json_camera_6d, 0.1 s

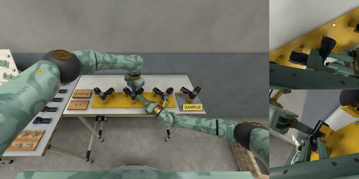R 31 45 629, -72 -54 44, 47 10 88, 18. L -2 6 649, 0 63 78, 78 49 -40, 0. Base. Head 0 50. Camera 586, 0 -64 -77
{"right": {"position": [0.031, 0.045, 0.629], "rotation": [0.520, -0.836, -0.176, 0.466, 0.105, 0.879], "gripper": 0.018}, "left": {"position": [-0.002, 0.006, 0.649], "rotation": [0.631, -0.600, 0.491, 0.775, 0.492, -0.395], "gripper": 0.000}, "base": [0.000, 0.000, 0.000], "head": [0.001, 0.872]}

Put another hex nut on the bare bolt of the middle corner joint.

{"right": {"position": [0.036, 0.046, 0.624], "rotation": [0.597, -0.791, -0.132, 0.440, 0.185, 0.879], "gripper": 0.018}, "left": {"position": [0.001, 0.011, 0.646], "rotation": [0.633, -0.595, 0.495, 0.774, 0.485, -0.406], "gripper": 0.000}, "base": [0.000, 0.000, 0.000], "head": [0.002, 0.872]}
